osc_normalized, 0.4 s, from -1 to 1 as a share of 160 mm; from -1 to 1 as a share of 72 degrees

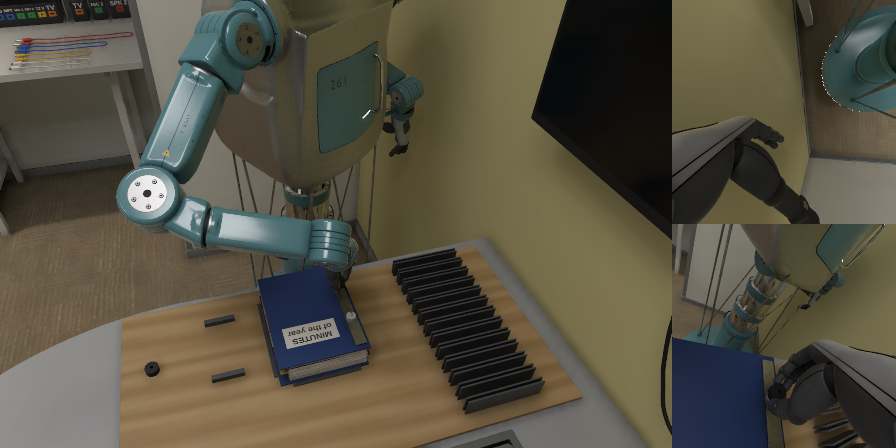R 308 -248 842, 0 -1 -100, -32 95 -1, 18, tips 13 30 124, 23 63 124, 7 64 125. L 15 318 785, -80 14 -59, -60 -29 75, 96, tips 15 12 123, 21 -106 124, 4 -106 125. Base. Camera 729 -795 1592, -47 59 -66, 77 63 2

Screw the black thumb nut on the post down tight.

[0.000, 0.001, -0.001, 0.000, 0.003, -0.627, 0.94, 0.000, 0.000, 0.000, 0.000, 0.000, 0.000, 0.000, 0.000, 0.000, 0.000, 0.000, 0.000, 0.000, 0.000, 0.000, -1.00, 0.000, 0.000, 0.000, 0.000, 0.000, 0.000, 0.000, 0.000, 0.000, 0.000, 0.000, 0.000]
